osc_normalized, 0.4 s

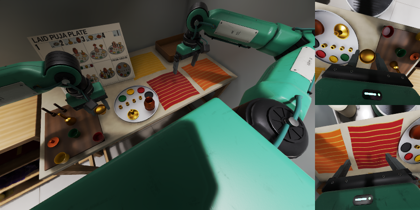R 430 -399 907, 0 0 -100, 0 100 0, 110. L 435 50 871, 0 0 -100, 1 100 0, 49. Base. Head -32 57. Camera 114 -38 1260, 46 -29 -84, -53 -85 0

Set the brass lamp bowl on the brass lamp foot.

[0.000, 0.000, 0.000, 0.000, 0.000, 0.000, -1.00, -0.144, -0.410, 0.013, 0.000, 0.000, 0.000, 0.21, 0.000, 0.000, 0.000, 0.000, 0.000]
